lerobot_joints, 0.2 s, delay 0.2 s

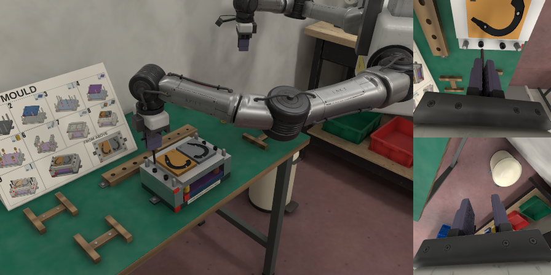R joints 86 44 -75 103 90 -102 43, 521 -217 187, 0 0 -100, 27 -96 0, 31. L joints 87 46 -73 49 78 -100 -129, 645 506 177, 1 1 -100, -77 64 0, 6. Torso joints 267. Base. Camera 321 1276 754, 19 -81 -56, -97 -23 1
{"right_j1.pos": 85.6, "right_j2.pos": 44.0, "right_j3.pos": -74.9, "right_j4.pos": 103.3, "right_j5.pos": 89.7, "right_j6.pos": -102.4, "right_j7.pos": 43.4, "right_grip.pos": 33, "left_j1.pos": 87.0, "left_j2.pos": 46.0, "left_j3.pos": -72.5, "left_j4.pos": 48.9, "left_j5.pos": 77.8, "left_j6.pos": -99.7, "left_j7.pos": -128.5, "left_grip.pos": 6, "t1.pos": 266.8, "forward.pos": 0.0, "left.pos": 0.0, "turn_left.pos": 0.0}

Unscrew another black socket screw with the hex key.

{"right_j1.pos": 85.7, "right_j2.pos": 44.0, "right_j3.pos": -74.8, "right_j4.pos": 103.2, "right_j5.pos": 89.8, "right_j6.pos": -102.5, "right_j7.pos": 43.4, "right_grip.pos": 33, "left_j1.pos": 88.2, "left_j2.pos": 46.2, "left_j3.pos": -75.5, "left_j4.pos": 49.1, "left_j5.pos": 79.9, "left_j6.pos": -98.3, "left_j7.pos": -149.0, "left_grip.pos": 0, "t1.pos": 265.8, "forward.pos": -0.1, "left.pos": 0.0, "turn_left.pos": 0.0}
